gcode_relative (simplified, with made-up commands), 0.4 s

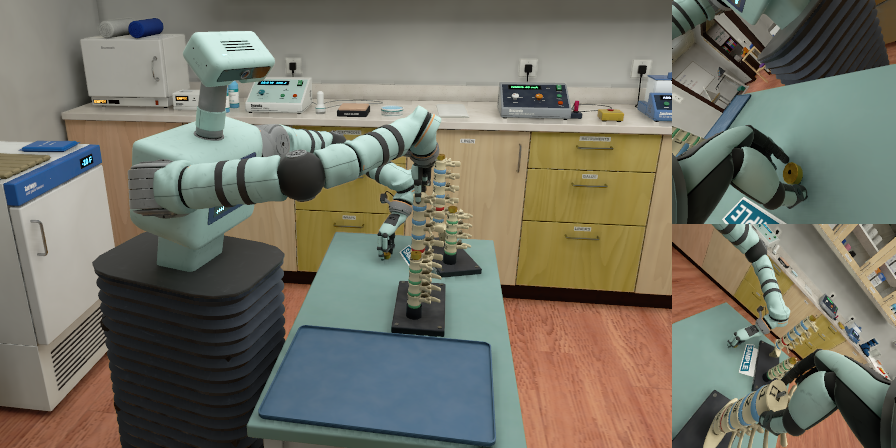R 532 150 267, 0 0 -100, -6 100 0, 24, tips 13 13 104, 13 62 106, 5 38 53. L 386 348 16, 0 0 -100, 16 99 0, 21, tips 13 -16 105, 13 -62 105, 5 -37 62. Base. Camera 890 -1167 724, -37 86 -36, 92 39 -1

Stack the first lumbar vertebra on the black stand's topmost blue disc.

T1 G91 G1 X0.2 Y-0.3 Z0.5 A-0.2 B0.7 C0.0 S23.0
T1 M100 (thumb) -0.4 -9.5 1.1
T1 M100 (index) -0.8 9.9 1.5
T2 G91 G1 X-0.7 Y-0.1 Z-0.3 A0.4 B0.8 C0.0 S11.2
T2 M100 (thumb) -0.2 -7.1 0.0
T2 M100 (index) 0.2 5.2 0.0
